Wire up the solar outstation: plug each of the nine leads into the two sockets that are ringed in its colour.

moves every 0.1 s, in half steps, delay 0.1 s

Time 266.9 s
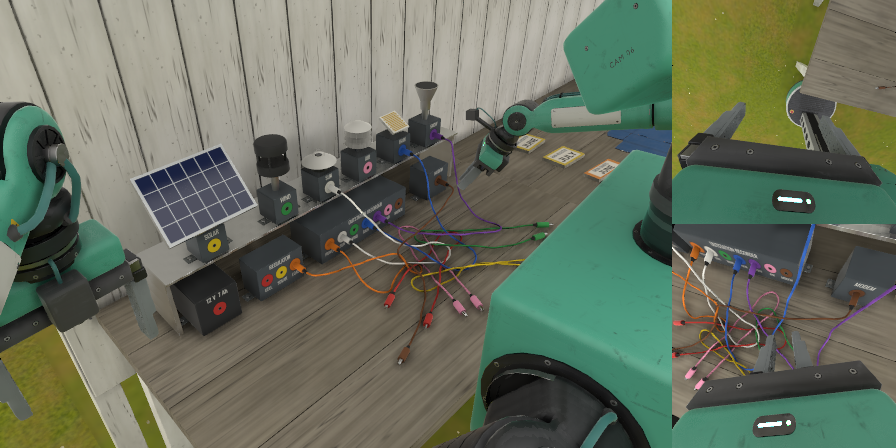C535 R569667522449585514525499597024e673596465 L439594329500600499569501572110e440579246

R455498365498450499500
R455498365500448498500e490496509
R456498367500448498500e479492516 Le502496500
R456500369498450499500e472492521
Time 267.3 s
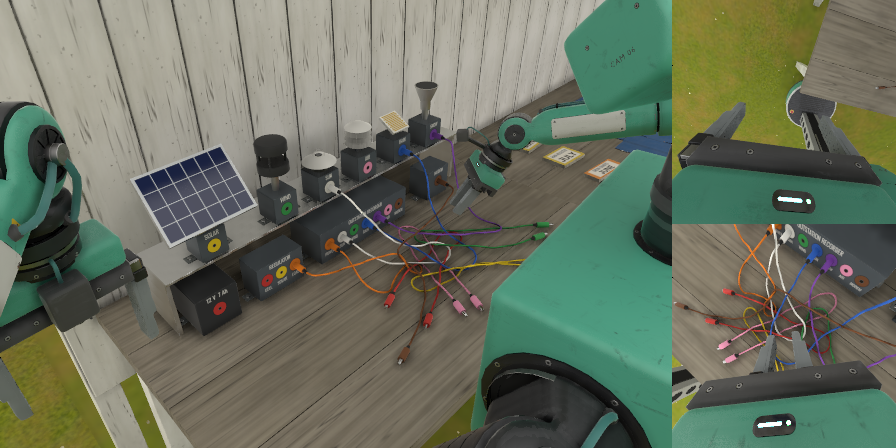C535 R559667495448585495489499599024e671595466 L439594329500600499569501572110e440578245

R457498371498450500500e463494526
R460500368500450498500
R458500368500452498500
R457502371500454500500
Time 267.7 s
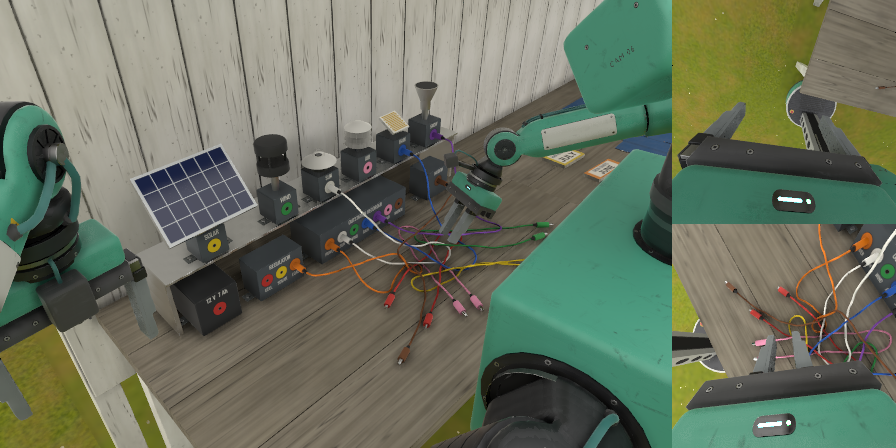C535 R550667467454586477454500589024e662594472 L439594329500600499569501572110e440578245

R455506373500456500500e418496542
R454512376500458500500e398494545
R449518379500460500500e379498545
R446532400500464500500e372506539
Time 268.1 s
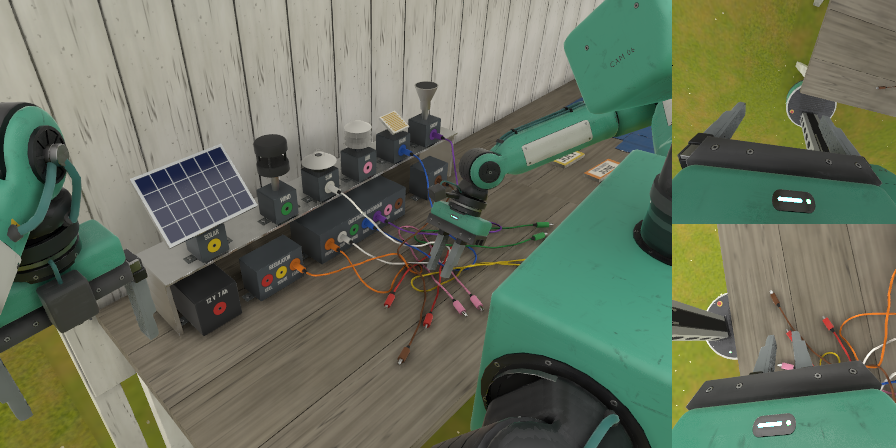C535 R540669441464586464429500570024e642594481 L439594329500600499569501572110e440578245

R445550429500468500500
R450562459500474500500
R461566477500480500500
R474560486500486500500
